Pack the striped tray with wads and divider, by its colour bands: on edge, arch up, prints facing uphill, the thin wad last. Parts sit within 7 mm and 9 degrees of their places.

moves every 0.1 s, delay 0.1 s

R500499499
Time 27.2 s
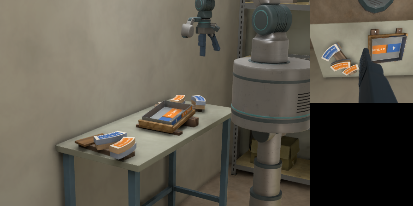C515 R560591828500600499423500437090e591451778

R500501499
R500506499e499508501
R501513499e500516501
R501520498e499522501
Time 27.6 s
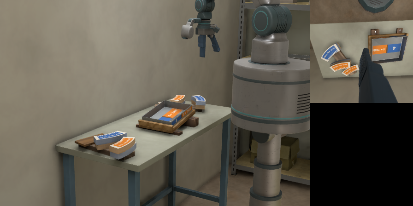C515 R560594828500600499423500437090e591453778

R501524499e498524503
R500526499e497525504
R500523499e498524503
R500520499e499522501
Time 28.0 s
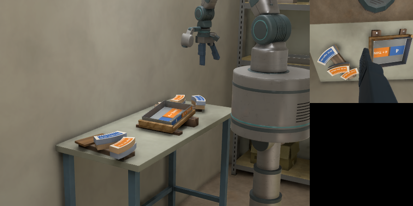C515 R560604828501600499423500437090e591462779

R501519499e500522500
R501520499e499523501
R501521499e499523502
R500519499e499522501
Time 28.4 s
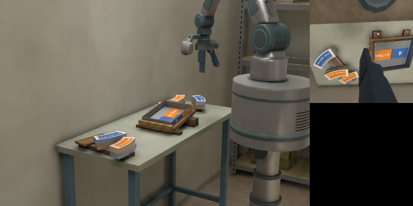C515 R560613828500600499423500437090e591471779

R500519499e499522500
R500519499e499522500
R501518498e500521500
R501512499e501517498
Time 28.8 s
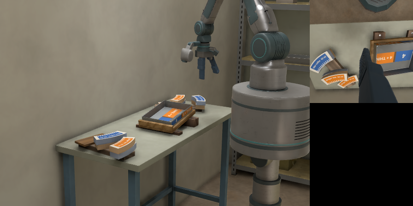C515 R560622828500600499423500437090e591481779

hold
R500499499
hold
hold
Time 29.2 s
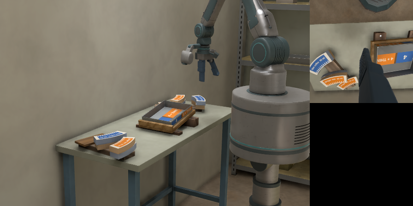C515 R560624828500600499423500437090e592484778

hold
R500499504501501500476
R500499511501504500500
R499501524503507500500
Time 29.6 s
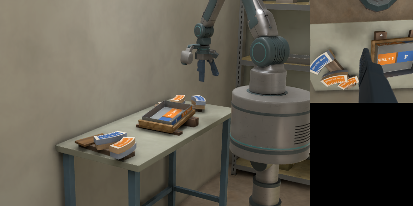C515 R560624829500600500422500438081e591485778

R498507537504510501500
R497517551506514501500
R496526560507516502500
R496531564509517503500
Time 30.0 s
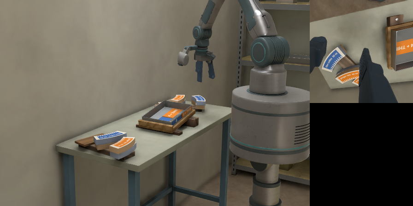C515 R559629847500600506412503452066e590490786

R496533565510517504500
R496532564510517504500
R496530561510515505500
R497523549509512505500
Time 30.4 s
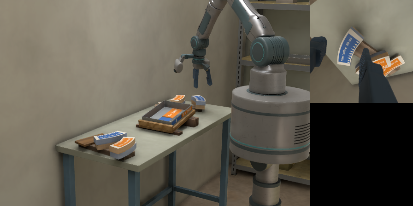C515 R557644875498598518403503475066e586507803

R498516533507508504500
R499506516505504502500
R499501504
hold
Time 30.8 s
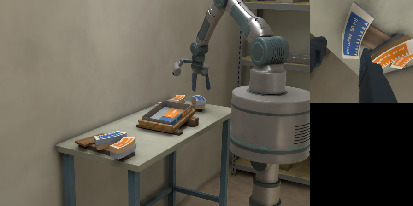C515 R556650887496597525401500485066e585517810

hold
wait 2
R500498498
R500497498
hold
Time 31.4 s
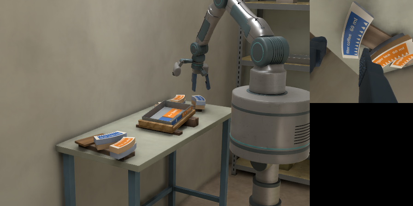C515 R556650887496597526401500485066e585517810

R500498498
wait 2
R500504498
R500510498
R499519499
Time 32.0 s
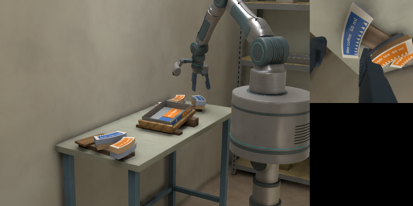C515 R556650887496597526401500485066e585517810

R499526499500501500500
R500529499
R501526499
R502517498
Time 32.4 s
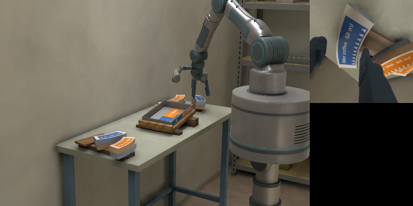C515 R556661887496597526401500486066e583524814

R502508499500500500500
R501502499
hold
hold
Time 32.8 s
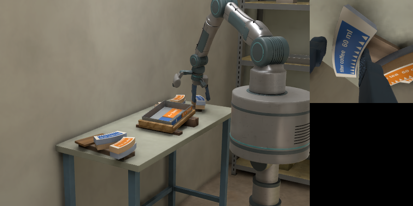C515 R556666887496597525401500486066e583528816

hold
R500498499500500500460
R500498499500500500460
R500498499500500500460
R500499499501500500460
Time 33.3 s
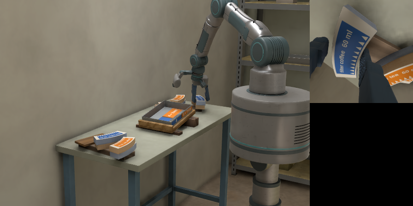C515 R556666887496597525401500486055e583528816

R501498498501500500490
R502494498500501500490
R506490498500503500490
R516484496500507499500
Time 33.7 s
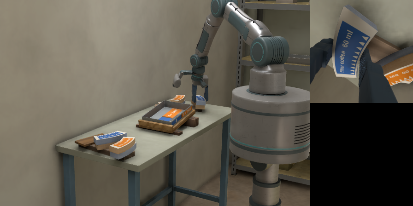C515 R557666887496597526401500487053e583527816

R527481493500511499500
R540487490500517498500
R550496488500522498500
R557508487500525499500
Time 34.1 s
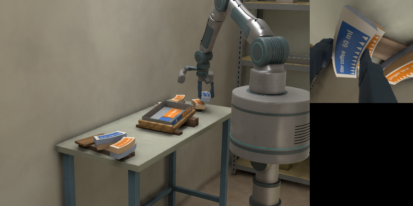C515 R568660884502597526400501503053e588521814

R558516487500526500500
R552525488501524500500
R543529490501521500500
R530529492500516500500
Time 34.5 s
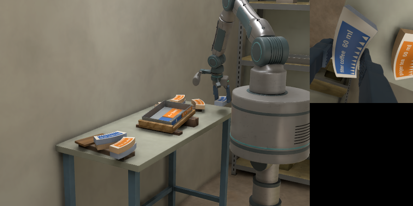C515 R591666880511597523407501538053e597521817

R518524494500510501500
R508515496501505500500
R503507498
hold
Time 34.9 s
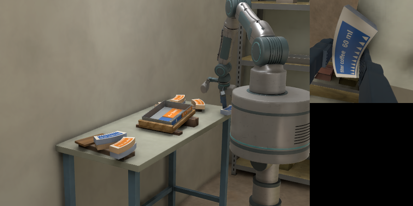C515 R600677878514597522415500553053e601528822

hold
R500500499500500500510
R500500499500500500506
hold
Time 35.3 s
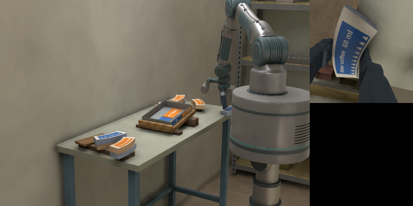C515 R600678878514597522415500553055e600529822

hold
R500499498501500501500
R499495498502500503500
R499490498503499506500
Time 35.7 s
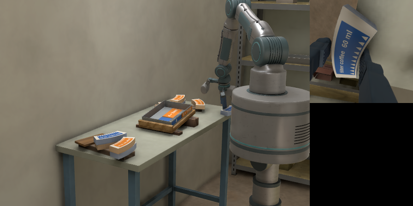C515 R600678878513597522415499553059e601529822

R499488498504499508500
R500490497504500508500
R500492497504500508500
R498492495503500509500
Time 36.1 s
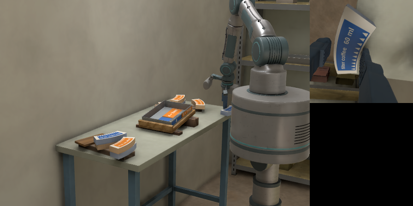C515 R600674877502596527416487553059e605525821

R498492494503500509500
R502493494506499513500
R508494494511499520500
R512495493515498527500
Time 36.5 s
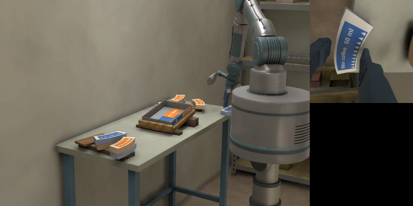C515 R600671877486593534419469550059e611521820

R510496492516498531500
R506497494517497533500
R503498497518497535500
R503499497518497533500
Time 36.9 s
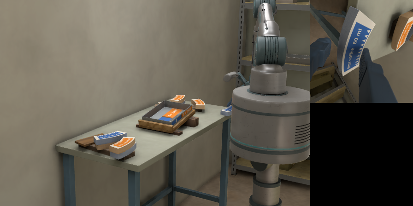C515 R603669875448567553442427536059e632529823

R502499497514498525500
R501498497509499516500
R499498498504499507500
hold
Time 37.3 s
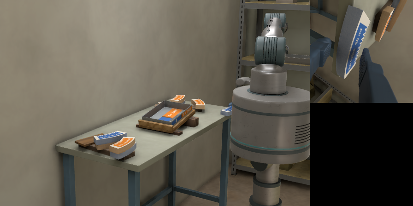C515 R604669875430538561468408520059e647549827

hold
R500500498
hold
hold
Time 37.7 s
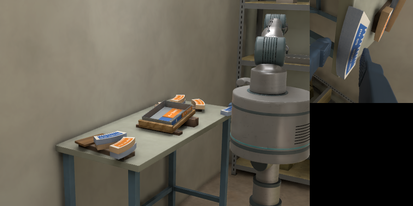C515 R604669874430537560468407520059e648550827

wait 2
R500499499500501500500
R499499500500502500500
hold
R499498499500501500500
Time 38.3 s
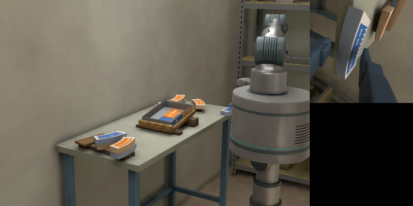C515 R604670875431538562468407521059e648550827

R500498499
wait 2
R499499499
R499499499501501500460
R500499499501501500460
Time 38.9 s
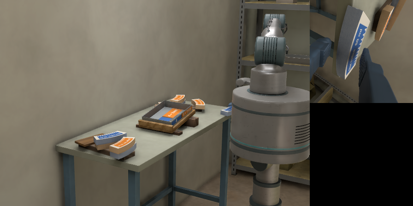C515 R604670875431538562468407521059e647550827

R500498498500500501460
R500498499500500501460
R500498499500500500476
hold
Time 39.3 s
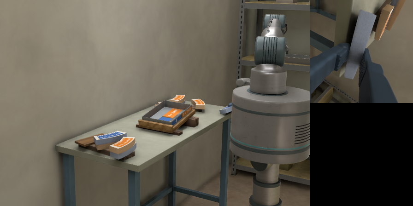C515 R604670875431537563469407521024e647551827

R499497498
R497491497498500500500
R494482494496501500500
R485468487491504499500
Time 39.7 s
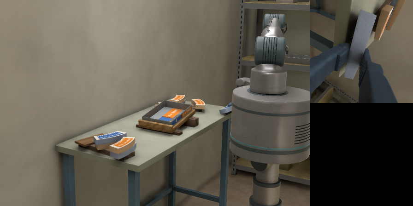C515 R604668875431538562469407522023e647549827

R475458479485507498500
R463454470478512497500
R455456463474516496500
R451460458473520496500
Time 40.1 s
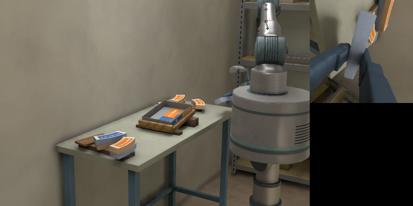C515 R594653867439553560470415544023e633524821

R450465457473523497500
R450470457475526500500
R449474457477527502500
R449480457479525502500
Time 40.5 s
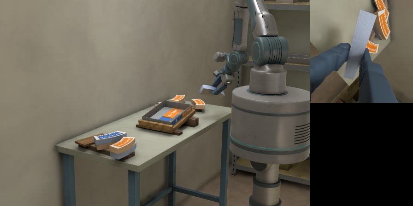C515 R574639850461577551489441580023e604496798

R449485457480519500500
R449491456481505493500
R449496456481494487500
R450501457479497486500
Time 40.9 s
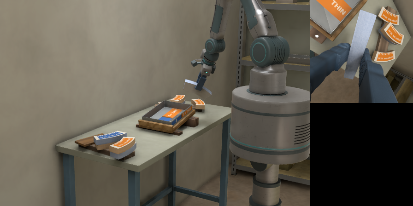C515 R552633831475590535510467594023e589486778

R449507455477507488500
R448512454476516491500
R449516456477522493500
R450521457478524495500
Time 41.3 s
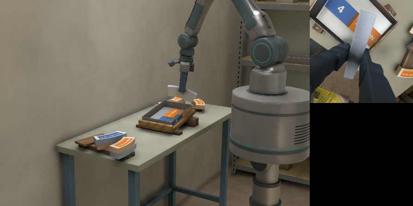C515 R531635812494600505515496599023e574490774

R452524459479523495500
R462522469483518496500
R475517480489512498500
R489509491494506500500
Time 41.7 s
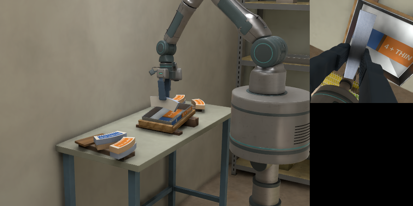C515 R511644795500597477546520586023e558504776

hold
hold
hold
hold
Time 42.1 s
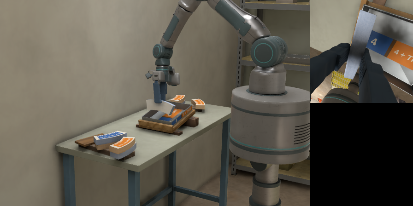C515 R508646792499596472551525582023e555507778

hold
R502499501
R503498503
hold
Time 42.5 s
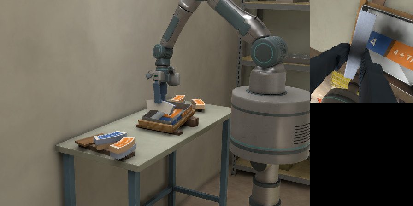C515 R508646793499596472551525583023e555507778

hold
hold
R499503499499500499500
R498508499498500498500
R498517500497499498500
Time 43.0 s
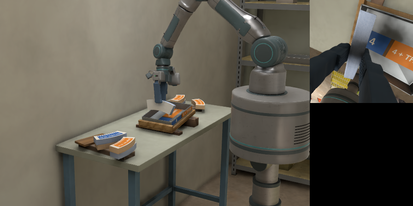C515 R508647793500596472551525582023e555508778

R499522500497499498500
R500523501
R501519501
R501513500
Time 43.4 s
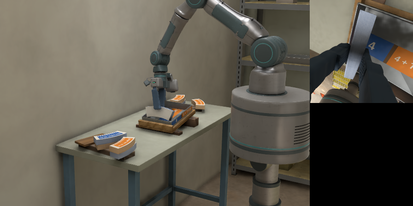C515 R507656794503595468551526582023e550516782

R501507499
hold
hold
hold
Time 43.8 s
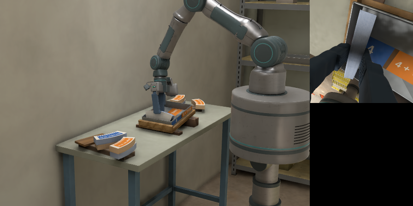C515 R507660793503595468551526582023e549519783

hold
hold
R501498499
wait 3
R502498500500500500510
R502498500500500500505
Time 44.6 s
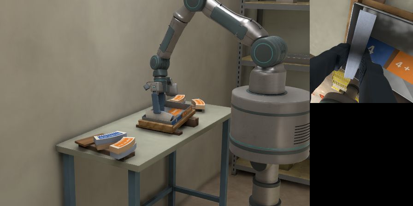C515 R507660793503595468551526582023e549519783

hold
hold
hold
hold
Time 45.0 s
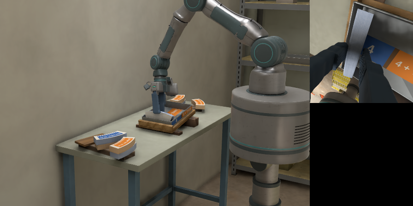C515 R507660793503595468551526582028e549519783

R501496499
R500490498
R499483496
R497478493
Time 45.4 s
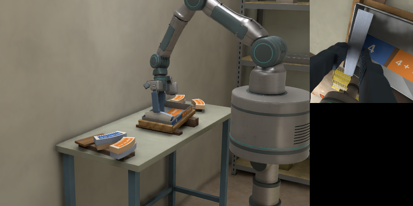C515 R507657793503595468551526582028e550517782

R496480490500499501500
R495487488499496502500
R492490481499491504500
R486487470498486506500
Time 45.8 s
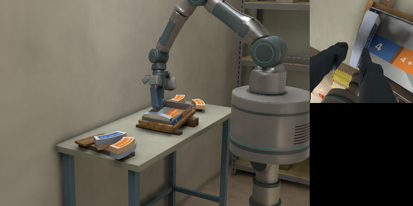C515 R505651789502595468547527584028e551512778

R480487457498480509500
R475492446497474512500
R472497440497471514500
R471500438498471515500
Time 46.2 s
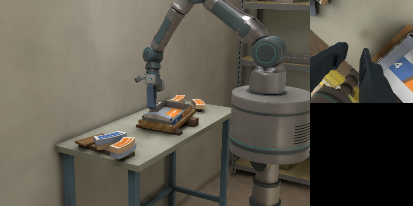C515 R495647769500594465514534593028e548509769

R471501437498471516500
R471500437499471516500
R471500438499471517500
R471499437499471517500
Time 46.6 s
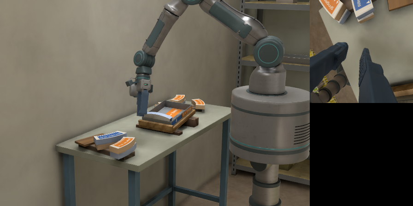C515 R482648743495593463466533588028e541510755

R470500437500472518500
R470499437500472519500
R471500438500473519500
R470499439501474519500
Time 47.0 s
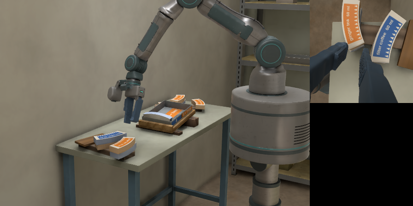C515 R470648717488590459427520565028e537513740

R474499447501478517500
R482499461500484513500
R490499479500491508500
R496499492
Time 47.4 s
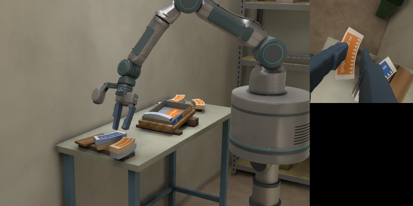C515 R460649697482588456409501541028e533517729

hold
R501498500
hold
R502499500500500500538
R502501500
